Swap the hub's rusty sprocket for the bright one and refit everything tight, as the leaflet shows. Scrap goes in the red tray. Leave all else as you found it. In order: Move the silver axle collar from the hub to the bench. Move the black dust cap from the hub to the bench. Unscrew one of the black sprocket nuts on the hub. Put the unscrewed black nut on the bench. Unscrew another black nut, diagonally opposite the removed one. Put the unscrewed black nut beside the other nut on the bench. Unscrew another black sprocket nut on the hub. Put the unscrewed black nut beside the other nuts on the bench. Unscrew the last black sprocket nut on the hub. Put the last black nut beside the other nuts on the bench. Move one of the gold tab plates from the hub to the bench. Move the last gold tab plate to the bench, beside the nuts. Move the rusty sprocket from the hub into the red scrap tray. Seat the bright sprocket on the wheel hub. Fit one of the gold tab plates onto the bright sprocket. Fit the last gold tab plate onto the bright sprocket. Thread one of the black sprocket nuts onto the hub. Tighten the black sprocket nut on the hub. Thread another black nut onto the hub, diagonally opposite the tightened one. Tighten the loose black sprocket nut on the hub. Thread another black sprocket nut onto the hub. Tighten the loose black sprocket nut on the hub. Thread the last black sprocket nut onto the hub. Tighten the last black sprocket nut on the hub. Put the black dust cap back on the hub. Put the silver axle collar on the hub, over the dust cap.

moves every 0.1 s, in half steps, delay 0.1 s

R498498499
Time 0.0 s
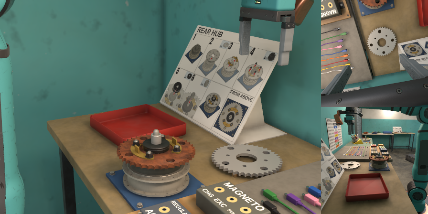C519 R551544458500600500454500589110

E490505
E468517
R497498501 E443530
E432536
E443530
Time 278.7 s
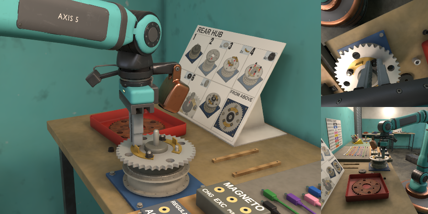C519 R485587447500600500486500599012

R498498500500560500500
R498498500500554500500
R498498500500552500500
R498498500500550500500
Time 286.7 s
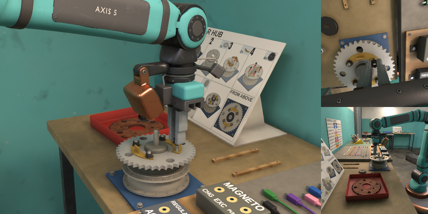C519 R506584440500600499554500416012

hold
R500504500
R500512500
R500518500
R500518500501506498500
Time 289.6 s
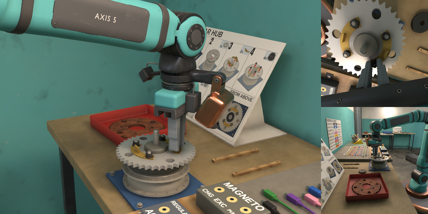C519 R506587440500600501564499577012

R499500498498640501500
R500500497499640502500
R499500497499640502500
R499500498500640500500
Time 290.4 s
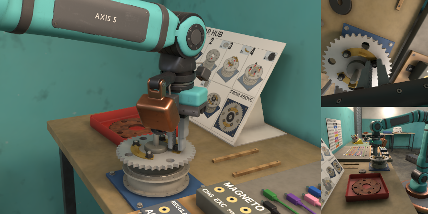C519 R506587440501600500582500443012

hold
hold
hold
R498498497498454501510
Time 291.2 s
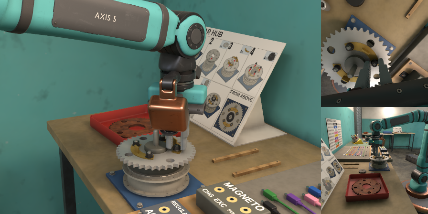C519 R506587440500600500599500486018

R498498500500356500500
R500498500500356500500
R498498499500356500500
R499498497500356500500
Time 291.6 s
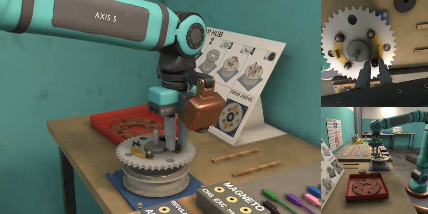C519 R506587440500600500570500572018

R499498499500356500500
R499498498500356500500
R499498498500356500500
R498498498502356500500
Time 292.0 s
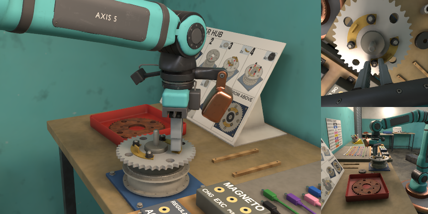C519 R506587440500600500494500600018

R498498498502356500500
R499498498502356501500
R499498497500356500500
R498498499500356500500
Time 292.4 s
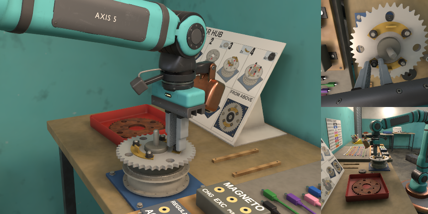C519 R506587440500600500422500563018

R499498498500356500500
R499498498500356500500
R499496498500356500500
R498498498500356500500
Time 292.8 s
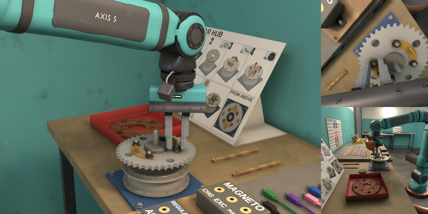C519 R506587440500600500400500496018

R498498498500356502500
R499498497499356502500
R500498500500356500500
R499498499500358500500
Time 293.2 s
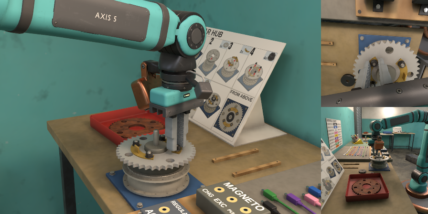C519 R506587440500600500436500423018

R499498498500392500500
R499498498500438500500
hold
hold
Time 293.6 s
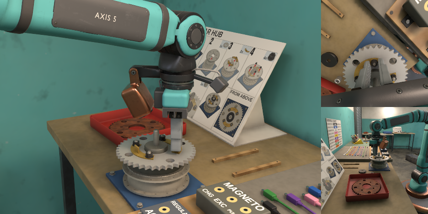C519 R506587440500600500489500401018

hold
hold
R498498498500546500482
R498498498500592500500
R498498498500630500500
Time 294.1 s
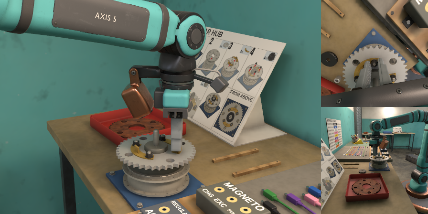C519 R506587440500600500478500403013

R497498499500642500500
R499498498500644500500
R499498498500644500500
R498498499500644500500
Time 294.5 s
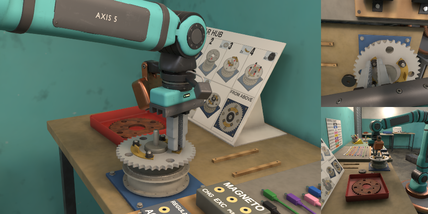C519 R506587440500600500414500448012

R499498497500644500500
R499498498500644500500
R498498498500644498500
R498498498500644498500
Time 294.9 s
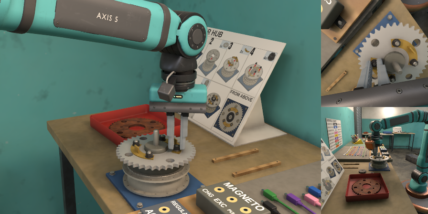C519 R506587440499600500404499528012

R497498497499646498500
R496498498500644500500
R497498497500644500500
R497498498500644500500
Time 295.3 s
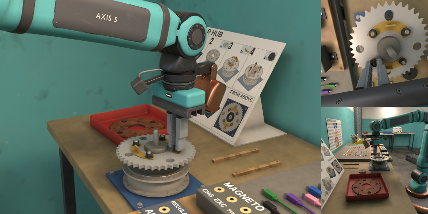C519 R506587440500600500456500590012

R496498499500644500500
R496498497500644500500
R498498498500644500500
R498498499500644500500
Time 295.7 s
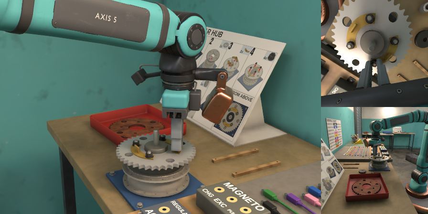C519 R506587440500600501537499593012

R497498499500644500500
R497498500500644500500
R497498500500644500500
R498498499499644502500
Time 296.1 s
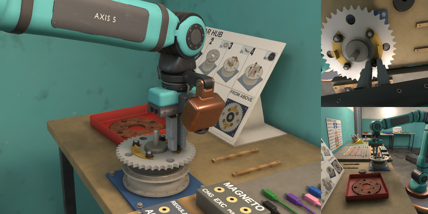C519 R506587440501600500593499536012

R498498499501644502500
R498498500502642500500
R498498498500608500500
R497498499500562500500
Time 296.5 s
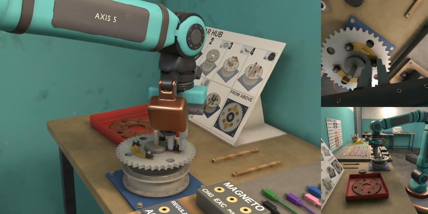C519 R506587440500600500594500465012

hold
hold
hold
hold
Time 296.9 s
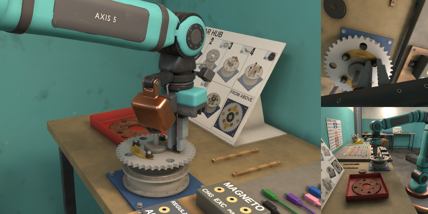C519 R506587440501600500581499441012

R499496498500454500510
R499496498500408500506
R497496499501370502500
R497496499501360502500
R498496499500356500500
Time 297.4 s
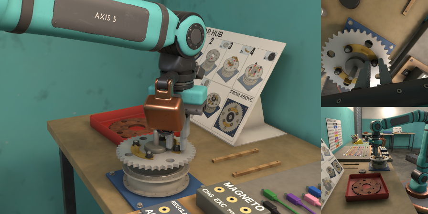C519 R506587440500600500599500487018

R500498498500356500500
R498498498500356500500
R498498499500356500500
R498498499500356500500
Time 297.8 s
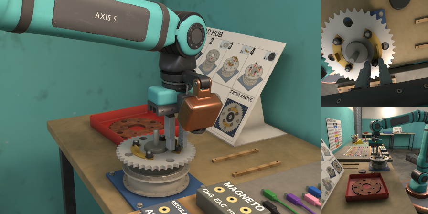C519 R506587440500600500577500564018

R499498499501356499500
R499498498502356499500
R499498498502356499500
R498498498500356500500
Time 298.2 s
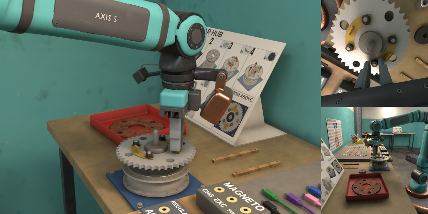C519 R506587440500600500515500599018

R498498498500356500500
R498498499500356500500
R498498499500356500500
R498498499500356500500
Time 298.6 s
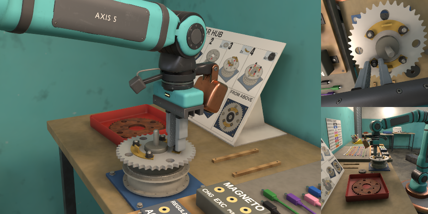C519 R506587440500600500429500571018

R497498497500356500500
R499498498501356502500
R499498498501356502500
R500498498500356502500
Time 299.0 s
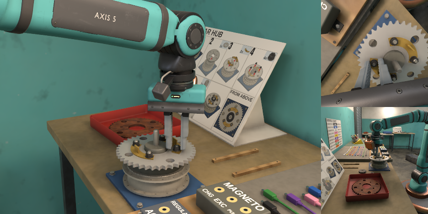C519 R506587440500600500400500496018

R498498498500356500500
R499498497500354500500
R498498499500354500500
R499498499500358500500
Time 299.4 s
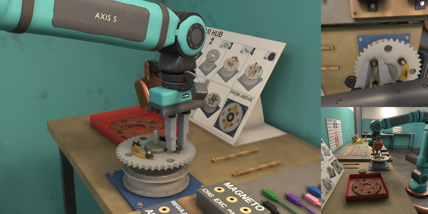C519 R506587440500600500436500423018

R499500498500394500500
R499498498500438500500
hold
hold
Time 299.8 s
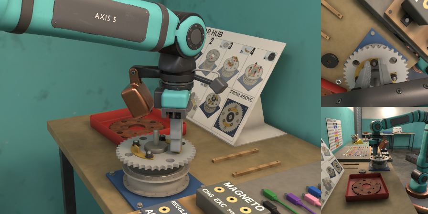C519 R506587440500600500488500401018

hold
hold
R498498498500548500482
R498498498500594500500
R500498498500630500500
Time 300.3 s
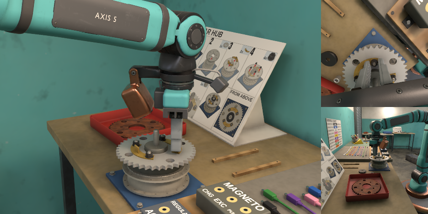C519 R506587440500600500485500401018

R499498498500642500500
R499498498500644500500
R499498498500646500500
R498500496500644500500
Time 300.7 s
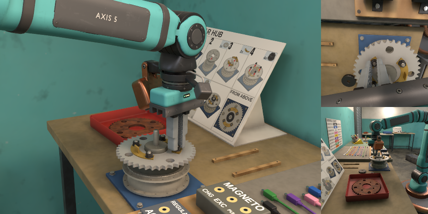C519 R506587440500600500420500440012

R497500496500644500500
R499500498500644500500
R498500498500644500500
R497500496500644500500
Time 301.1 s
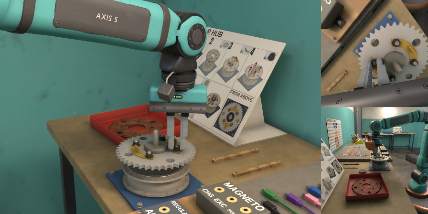C519 R506587440499600500404499528012

R497500497498644501500
R496500498498644501500
R497500497497644500500
R497500498498644499500
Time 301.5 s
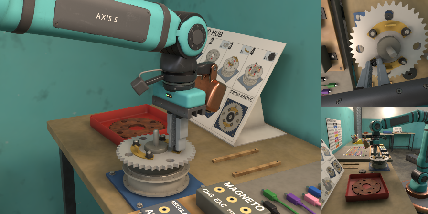C519 R506587440500600501456499590012

R496500499500644500500
R496500497500646500500
R496500498500646500500
R496500499500644500500
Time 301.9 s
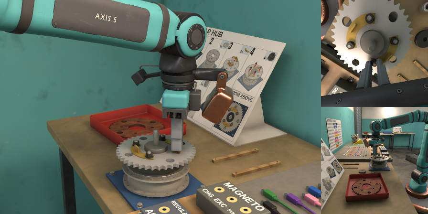C519 R506587440500600501537499593012

R497500499500644500500
R497500500501644502500
R497500500500644503500
R498500499501644503500
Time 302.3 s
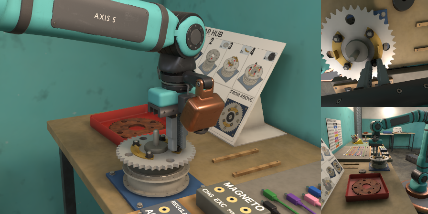C519 R506587440501600500594499535012

R498500499499644502500
R498500500500642500500
R498498500500608500500
R497498499500562500500
